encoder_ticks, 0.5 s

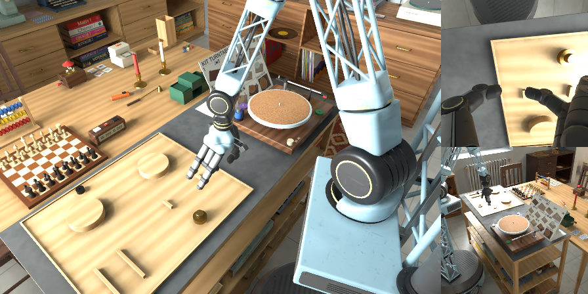R joints 36 26 19 137 -22 19 -60, 470 -138 934, 1 2 -100, 48 88 2, 42, tips 0 -36 160, 30 124 157, 0 29 160, -30 121 160. Torso joints 559. Base. Camera 215 576 1709, 26 -70 -67, -94 -34 -1
2461,2340,2265,3609,1801,2269,1365,42,0,-36,160,30,124,157,0,29,160,-30,121,160,559,0,0,2048

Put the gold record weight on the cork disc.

2324,2394,2347,3614,1568,2264,1801,42,0,-33,158,30,125,157,0,31,160,-30,125,156,558,0,0,2048
